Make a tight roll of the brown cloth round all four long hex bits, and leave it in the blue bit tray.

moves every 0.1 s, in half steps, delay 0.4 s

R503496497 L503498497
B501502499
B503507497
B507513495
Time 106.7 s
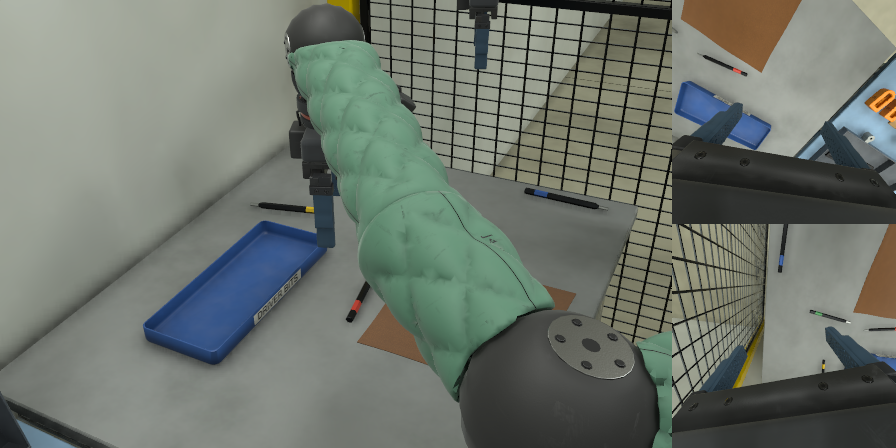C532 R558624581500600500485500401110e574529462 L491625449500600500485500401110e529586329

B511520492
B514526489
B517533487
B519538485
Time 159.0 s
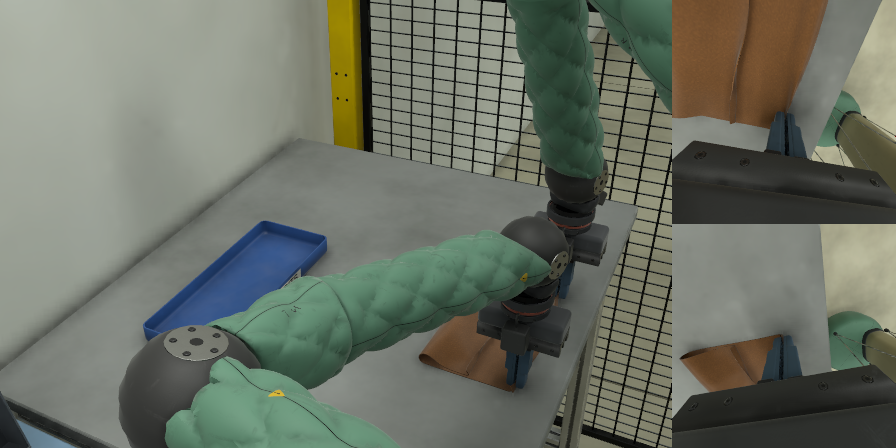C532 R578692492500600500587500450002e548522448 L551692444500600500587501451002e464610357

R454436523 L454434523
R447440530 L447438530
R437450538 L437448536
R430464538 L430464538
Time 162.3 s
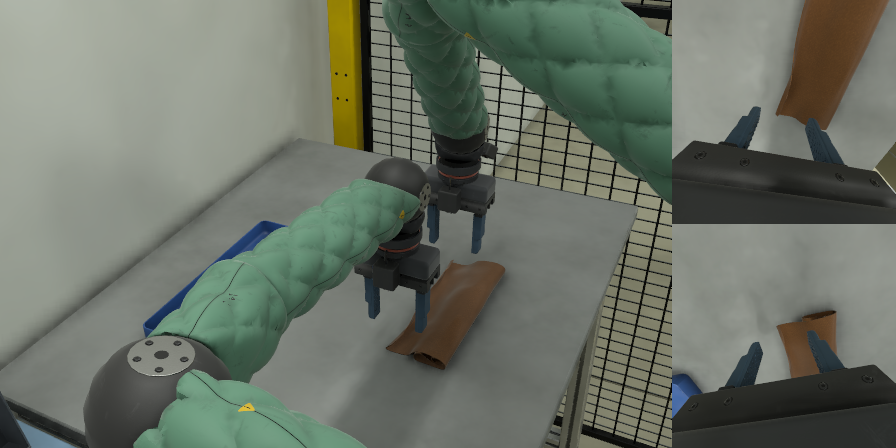C532 R541680513500600500587500451068e521535425 L513680465501600500587500451068e460607351

hold
L500496496
hold
hold
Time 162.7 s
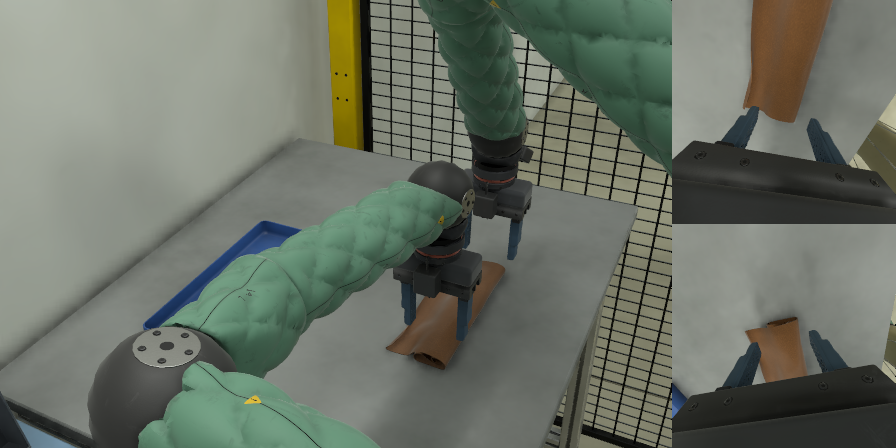C532 R552680507500600500587500451068e526529427 L525680459500600500587500450068e461606352

hold
hold
R502512497500500500497 L502514497500500500497
R503528495 L503530495
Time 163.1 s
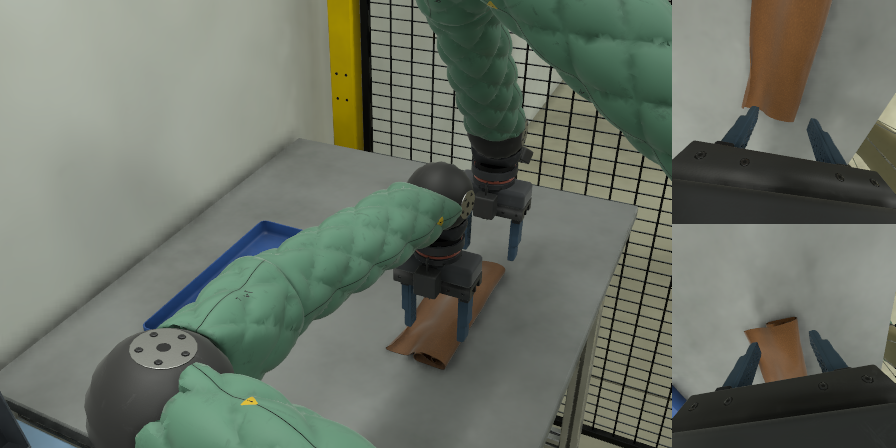C532 R552680507500600500587500451068e526529427 L525680459501600500587499450068e461606352

R505536496 L505538496
R504536498 L505534496
R502532497 L502530497
R502524497 L502524497
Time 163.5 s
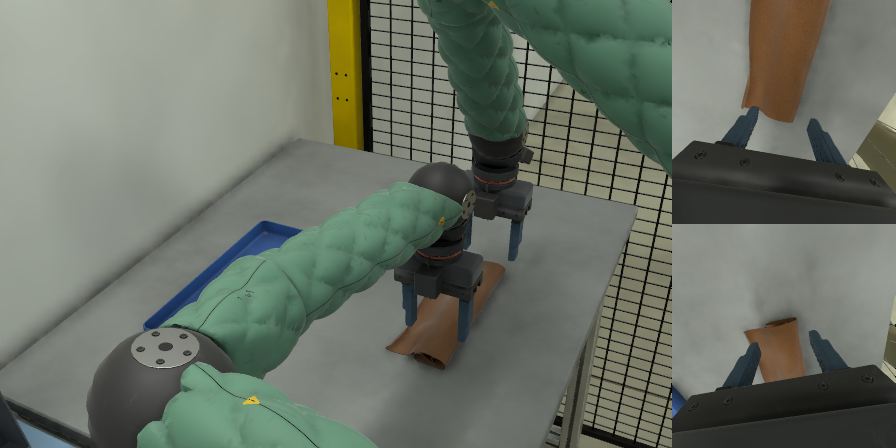C532 R552681507500600500587500451065e526530428 L525681459501600500587499450068e461607352

R500512496 L502514497
R500502496500500500460 L502504497502500501460
R501498498500500500460 L499500497502500501460
R501500498500500500460 L499500497500500500460
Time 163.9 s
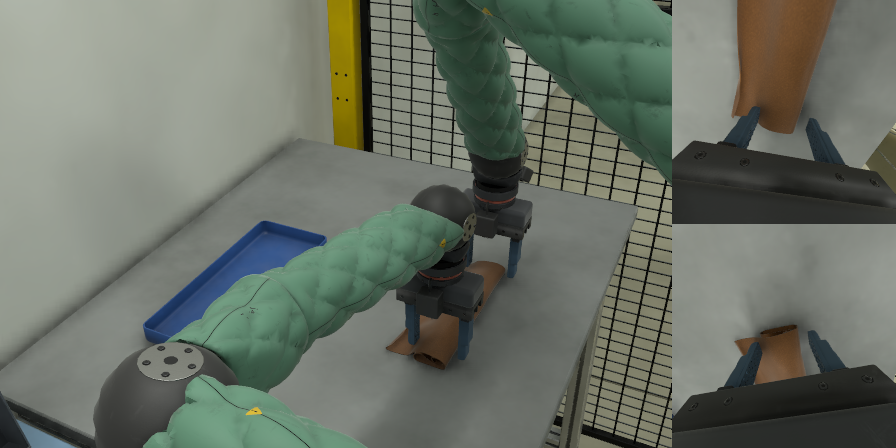C532 R553689507500600500587500451065e526533433 L526689459501600500587499450065e461611353

R501500498500500500460 L501500498500500500460
R501500498502500501490 L501498498500500500490
R501498498502500501490 L502498497500500500492
R502496497500500500492 L502498497500500500492
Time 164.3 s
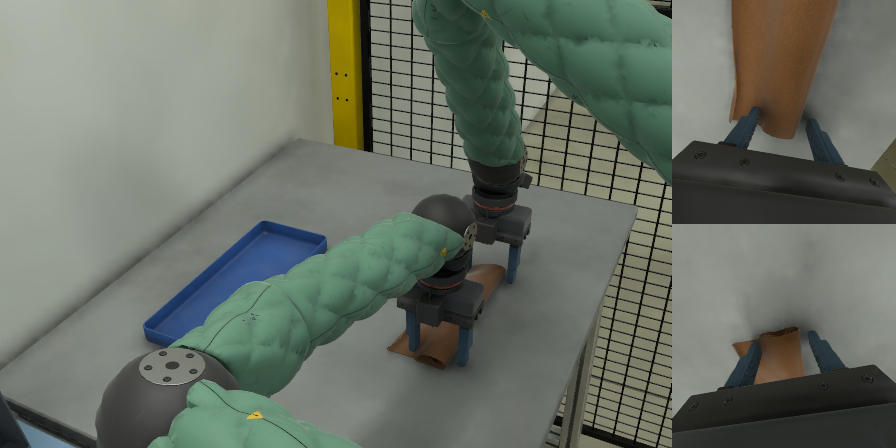C532 R553691506500600500587500451046e525535435 L526691458500600500587500451044e461612353

R501496498500500500490 L501498498500500500490
R501498498500500500495 L499496497500500500493
L499498497500500500494
R501498498501500498495 L501498498500500500494
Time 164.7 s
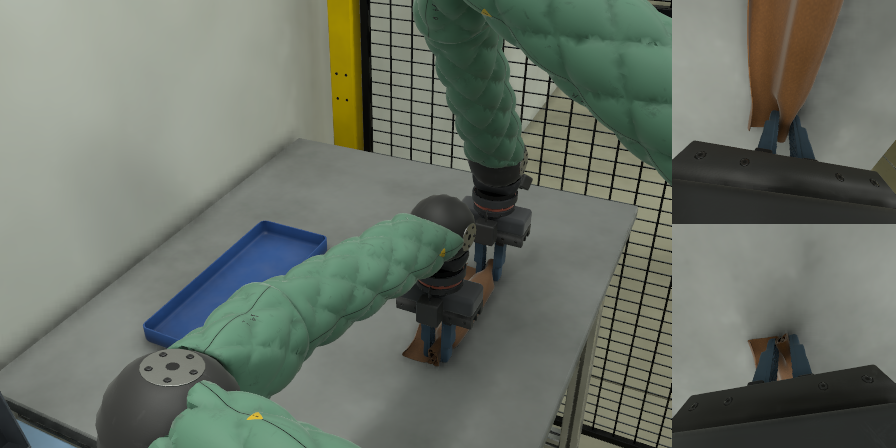C532 R552692506500600500587500451020e526534435 L526691459501600500587500451021e461612353

hold
hold
hold
hold
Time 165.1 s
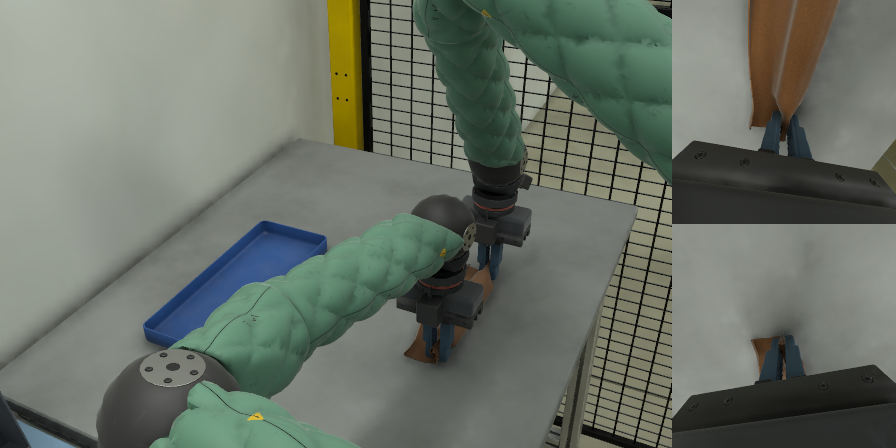C532 R552691506500600500587500451006e525535435 L526691459501600500587499450008e461612353

R501476498 L499478497
R499454497 L498454496
R495430497e494484461 L495430497
R491416499e495480452 L491418496
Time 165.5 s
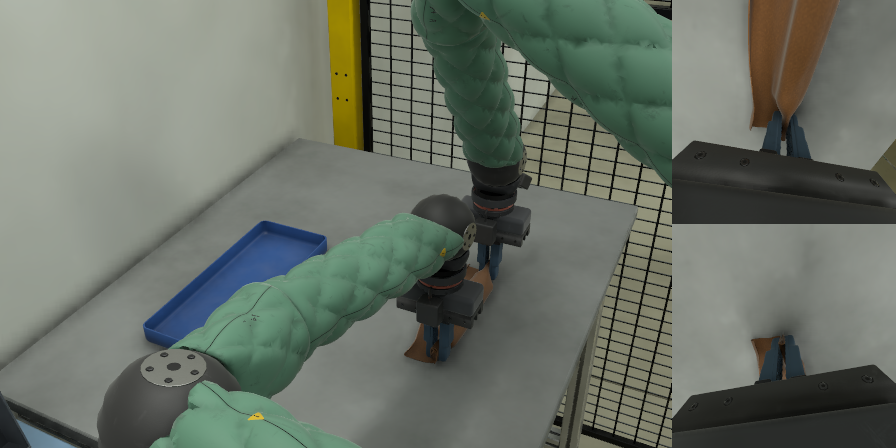C532 R552692506500600500587500451006e525535435 L526691459501600500587499450008e461612353

R482410503e488486445 L481412500
R468416506e480498447 L467418503
R444438509e469516456 L444438509
R422460514 L422460514
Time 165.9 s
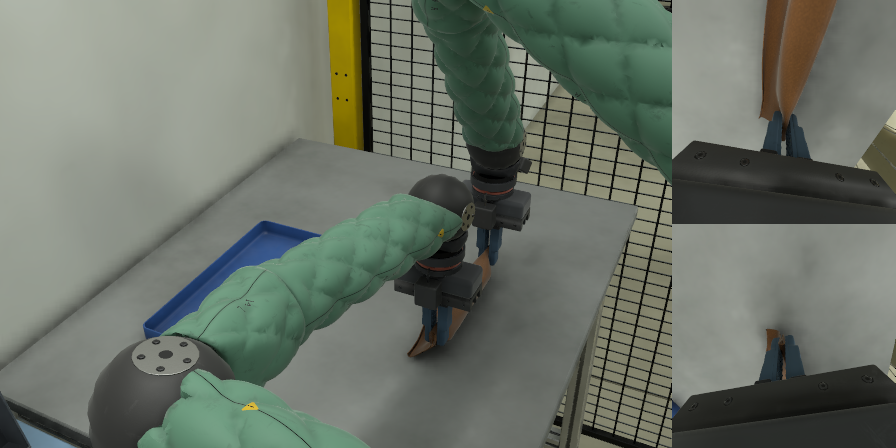C532 R551680507500600500587500451006e526529426 L524680459501600500587499450008e460606351

R409480516 L408480514500498500500
R404490517 L405492515
R404494517 L408498514
R404496517501498503500e464546501 L406496513
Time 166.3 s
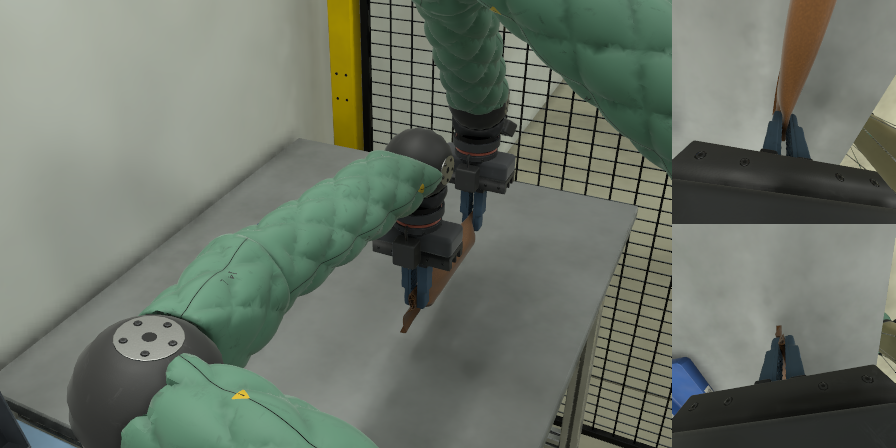C532 R542667508500600500587500451006e524527416 L516667460501600500587499450008e459600349

R407496516e469544504 L409496513
R405494515e468548506 L408496515
R402496516e465554506 L405498515
R402496516e466554512 L403496514
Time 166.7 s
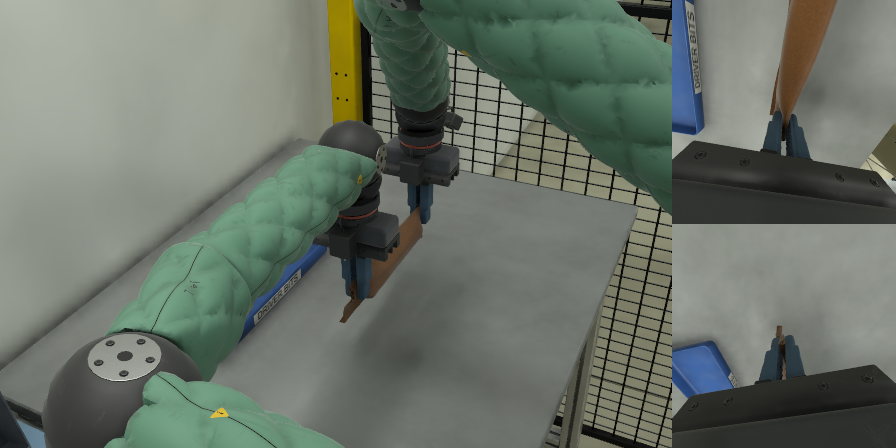C532 R522666512501600500587499451006e516534410 L495666465501600500587499451008e456601345

R404498517e469554516 L405498515
R405496515e469556518 L408498514501498503500
R416498513e473556520 L419500512
R427502510e476552523 L430502510
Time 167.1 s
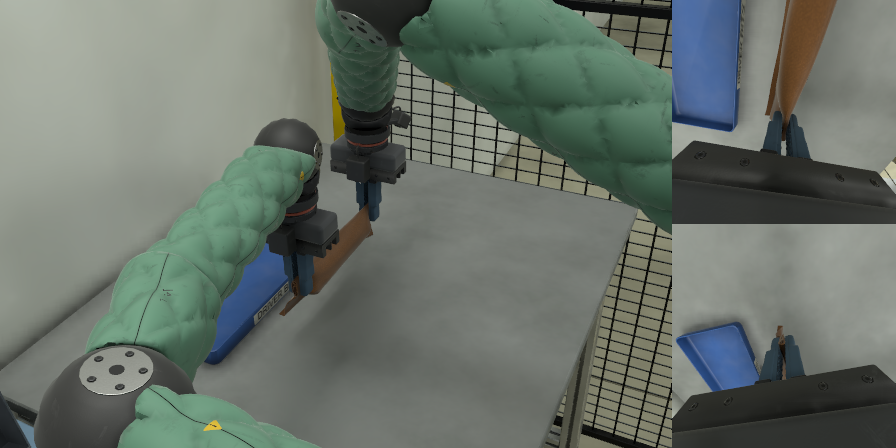C532 R501666516500600500588500452006e510541408 L475667468501600500587499451008e455602343

R440504509 L441504507
R450504508 L451504506
R471500505 L470502502
hold
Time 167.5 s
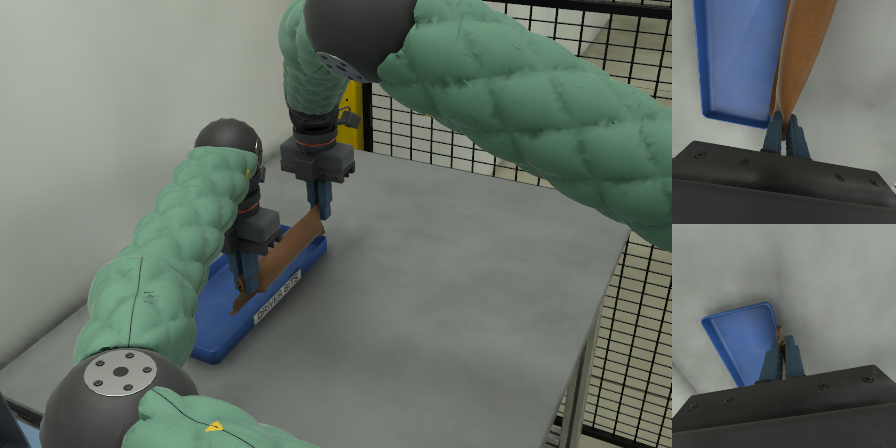C532 R482667519500600500588500452006e506549409 L456667472501600500588499452008e456604344

hold
hold
L500496496500500500500
L499496497
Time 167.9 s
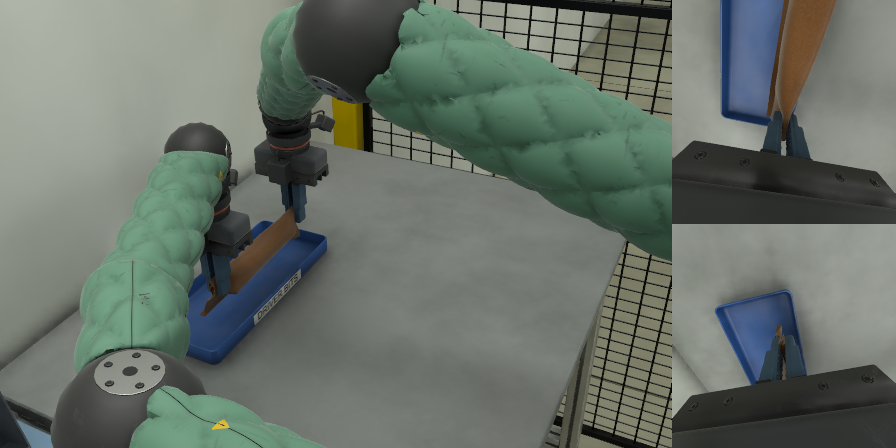C532 R473669521500600500588500452006e503554410 L447669473501600500588500452008e457606346

hold
hold
hold
hold
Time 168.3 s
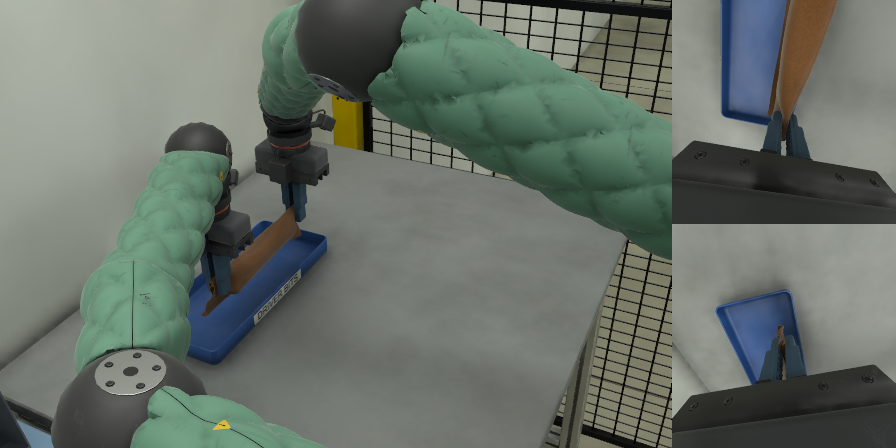C532 R474669521500600500588500452006e503554410 L447669473500600500588500452008e457606346

hold
hold
hold
hold
hold
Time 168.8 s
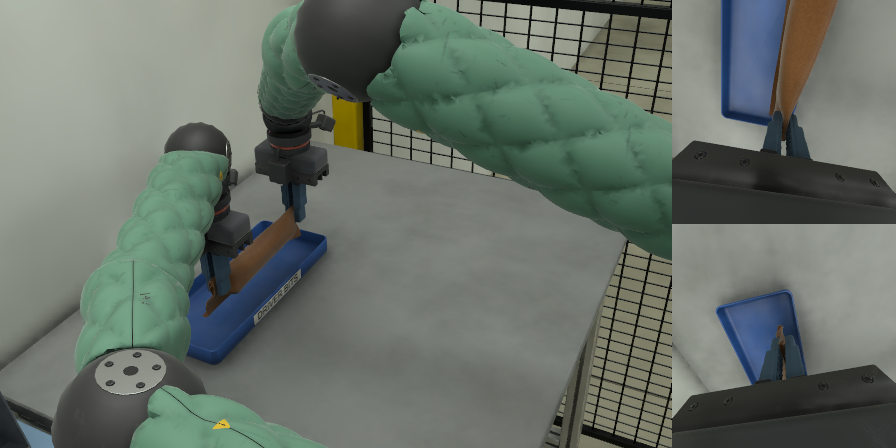C532 R473669521500600500588500452006e503554410 L447669473500600500588500452008e457606346

hold
hold
R502514497 L502514497
R501534498 L501536498
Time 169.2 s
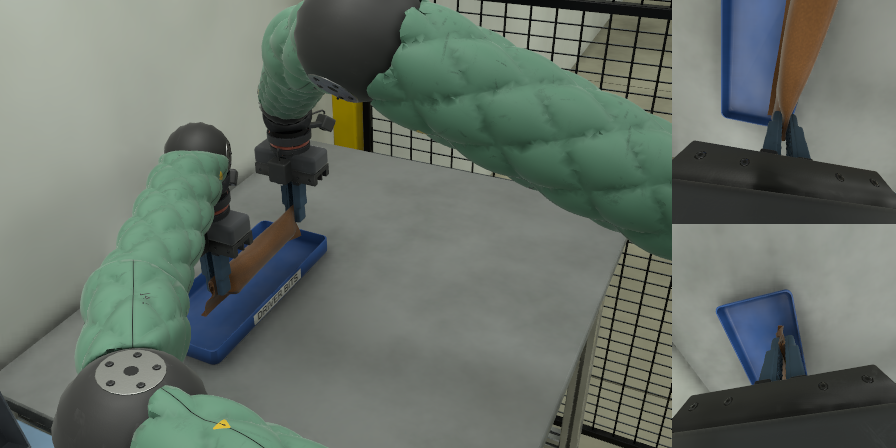C532 R473669521500600500588500452006e503554411 L447669473500600500588500452008e457606346

R493546503 L493548503
R484544511 L483546508
R473538516 L473538513
R464528520e486558544 L465530518
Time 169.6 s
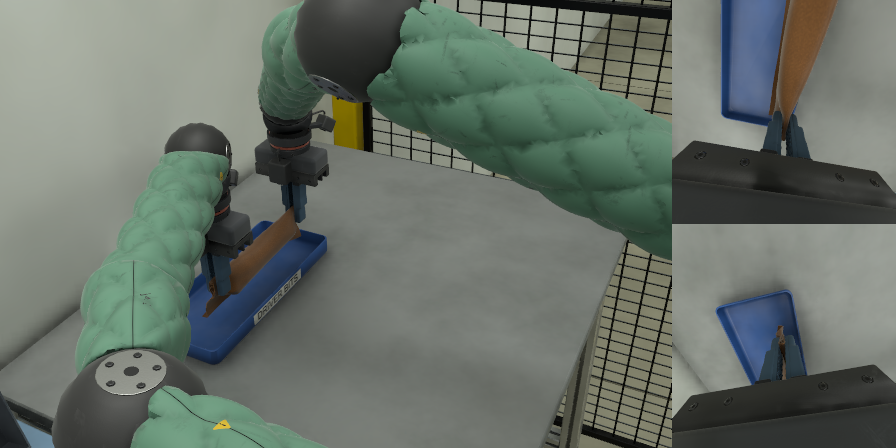C532 R474671521500600500588500452006e502556411 L447671473500600500588500452008e457608347

R461522520e488558545 L460522517
R462518518e489560543 L460516517
R463516517 L461518516
R467514514 L467518514
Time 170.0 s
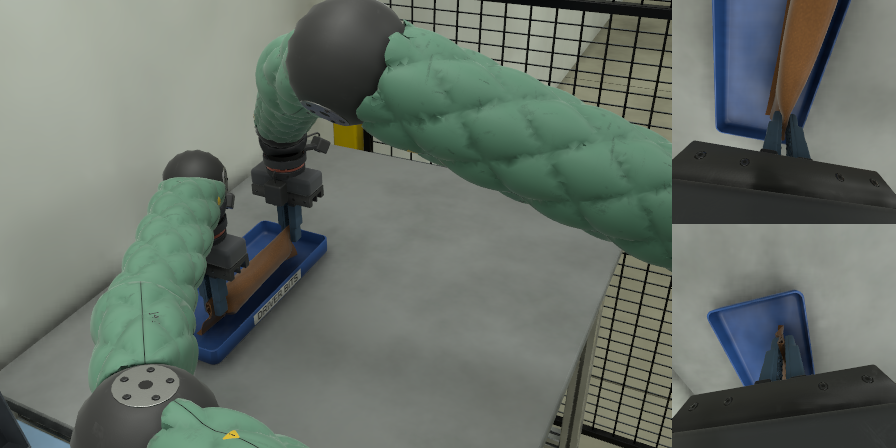C532 R470680523500600500588500452006e500562415 L444681476501600500588499452008e458613349

R476516511 L477520509
R487518506500500500534e488560523 L488518504502500501532
R497510501e489550514 L497510498
R503498495 L502500494
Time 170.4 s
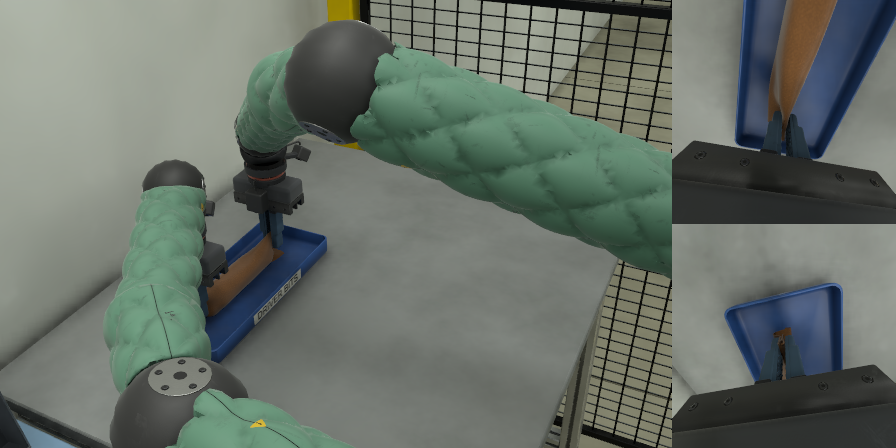C532 R461686528500600500588500452006e499570420 L435686480501600500588499452008e464617356

L504496493
hold
hold
hold
